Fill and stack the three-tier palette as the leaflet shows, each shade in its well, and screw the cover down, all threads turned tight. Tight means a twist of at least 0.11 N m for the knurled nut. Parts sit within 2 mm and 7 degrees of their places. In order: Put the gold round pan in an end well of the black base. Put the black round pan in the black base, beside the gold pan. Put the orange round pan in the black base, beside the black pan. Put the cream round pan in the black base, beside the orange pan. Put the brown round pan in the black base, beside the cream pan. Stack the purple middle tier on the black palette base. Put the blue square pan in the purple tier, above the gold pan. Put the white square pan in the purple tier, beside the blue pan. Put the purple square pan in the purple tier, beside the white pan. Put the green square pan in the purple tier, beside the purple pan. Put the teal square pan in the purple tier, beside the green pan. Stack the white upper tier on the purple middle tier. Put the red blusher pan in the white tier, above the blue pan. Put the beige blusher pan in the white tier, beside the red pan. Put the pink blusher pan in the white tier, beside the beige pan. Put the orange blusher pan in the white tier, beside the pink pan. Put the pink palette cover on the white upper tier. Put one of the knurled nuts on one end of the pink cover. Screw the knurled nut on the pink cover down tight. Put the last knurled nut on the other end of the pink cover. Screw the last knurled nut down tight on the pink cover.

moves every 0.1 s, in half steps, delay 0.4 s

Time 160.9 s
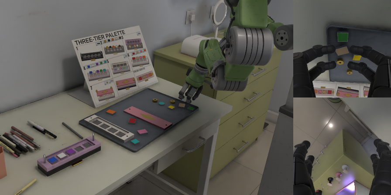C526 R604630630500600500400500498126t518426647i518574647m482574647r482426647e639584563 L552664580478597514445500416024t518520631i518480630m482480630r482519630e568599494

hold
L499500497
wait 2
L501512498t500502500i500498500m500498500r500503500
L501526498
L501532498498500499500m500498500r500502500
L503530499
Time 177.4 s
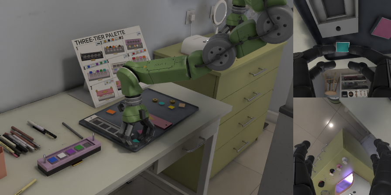C526 R604615630500600500400500498126t518426647i518574647m482574647r482426647e639568563 L501673502516597481577500564019t518517631i518482631m482481631r482519631e558580493

L500468500t500497499
L496456498500506500500i500503499
L490456493500518500500m500501500
L478464490498528499500
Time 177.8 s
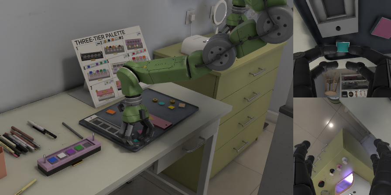C526 R604615630500600500400500498126t518426647i518574647m482574647r482426647e639568563 L501672502516597481577500564018t518518630i518484631m482485630r482515630e558580493

L469470485498536499500i500504499
L463478485500538500500
L461482484500538500500
L459484485500540500500
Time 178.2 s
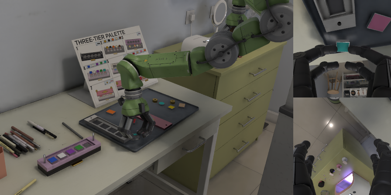C526 R604615630500600500400500498126t518426647i518574647m482574647r482426647e639568563 L500665502515597480580500560018t518518631i518483631m482487629r482514629e559577492

L459486485500540500500
L459488485499540502500
L459488485499540502500
L459488485499538502500
